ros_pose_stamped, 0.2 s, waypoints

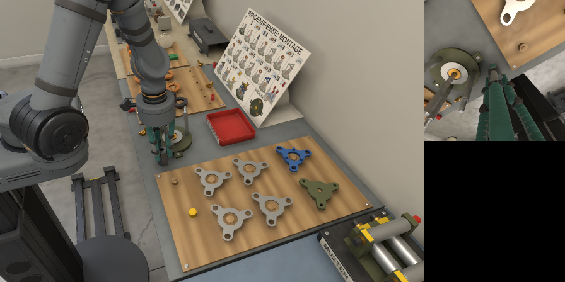R 347 -4 900, 0 0 -100, 15 -99 0, 29. Base. Camera 247 -659 1549, 27 68 -68, 93 -36 1
pose: {position: {x: 0.3474, y: -0.0044, z: 0.9001}, orientation: {x: 0.997, y: 0.077, z: -0.002, w: 0.000}}
gripper: {position: 0.0290}
base: {forward: 0.0000, left: 0.0000, turn_left: 0.000}

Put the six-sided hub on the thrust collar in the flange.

pose: {position: {x: 0.3474, y: -0.0044, z: 0.9131}, orientation: {x: 0.997, y: 0.077, z: -0.003, w: 0.000}}
gripper: {position: 0.0203}
base: {forward: 0.0000, left: -0.0001, turn_left: 0.000}
